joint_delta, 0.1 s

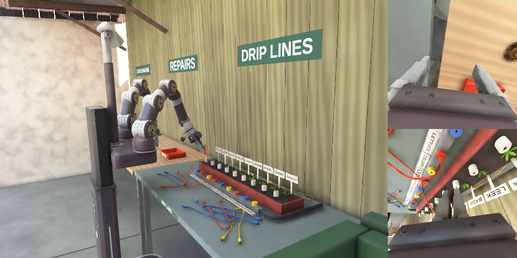R joints -32 34 14 103 -60 38 130, 477 -65 187, 38 -39 -84, 72 69 0, 11. L joints 43 24 25 105 0 26 -43, 323 434 155, 0 0 -100, 0 100 0, 94. Torso joints 780. Base. Camera -387 -1642 636, 45 88 -17, 89 -46 -4

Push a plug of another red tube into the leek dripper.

R499500500500500501500489 L501500500500500500499500 B505508500
